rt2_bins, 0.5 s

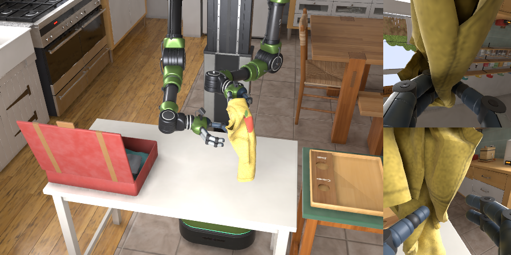R 588 96 319, 37 92 -13, 93 -37 0, 49, tips 0 -33 145, 12 33 147, -12 33 146. L 550 150 444, 94 34 4, -34 94 0, 0, tips 0 7 146, 12 -6 147, -12 -6 147. Base. Camera 1862 276 1232, -81 -20 -56, -23 97 -1

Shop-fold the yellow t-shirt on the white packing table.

0 131 137 129 128 128 128 154 128 128 128 128 128 128 128 128 128 128 128 128 128 128 128 255 128 128 128 128 128 128 128 128 128 128 128 128
